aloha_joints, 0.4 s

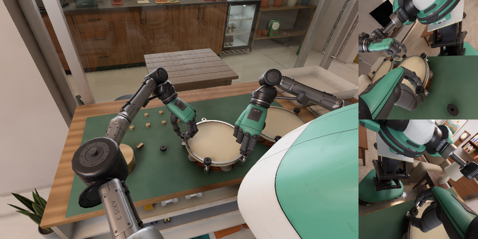R joints 109 44 -76 98 129 -94 -72, 475 -93 101, -2 0 -100, -68 73 1, 32, tips 15 24 124, 23 70 125, 6 71 125, -10 40 66, -21 39 59. L joints 114 26 -86 60 128 -101 -91, 600 99 82, -1 -1 -100, 66 75 -1, 17, tips 16 -33 123, 23 -64 125, 6 -65 125, -10 -42 56, -22 -41 51. Torso joints 112. Base. Camera 112 214 569, 75 -16 -64, -22 -98 -1
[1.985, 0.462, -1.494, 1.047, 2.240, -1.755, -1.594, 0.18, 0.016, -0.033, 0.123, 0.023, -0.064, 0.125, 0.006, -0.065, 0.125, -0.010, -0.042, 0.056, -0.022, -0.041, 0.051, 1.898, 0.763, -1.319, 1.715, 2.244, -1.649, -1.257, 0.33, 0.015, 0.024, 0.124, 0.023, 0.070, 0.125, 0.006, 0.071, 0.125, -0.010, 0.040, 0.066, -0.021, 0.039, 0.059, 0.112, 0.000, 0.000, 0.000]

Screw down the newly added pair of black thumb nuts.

[1.988, 0.458, -1.496, 1.043, 2.236, -1.761, -1.592, 0.03, 0.015, -0.040, 0.121, 0.022, -0.060, 0.124, 0.006, -0.059, 0.123, -0.011, -0.042, 0.056, -0.022, -0.042, 0.051, 1.898, 0.761, -1.321, 1.717, 2.239, -1.650, -1.256, 0.31, 0.015, 0.026, 0.124, 0.023, 0.068, 0.125, 0.006, 0.069, 0.125, -0.010, 0.041, 0.066, -0.021, 0.040, 0.059, 0.113, 0.000, 0.000, 0.000]
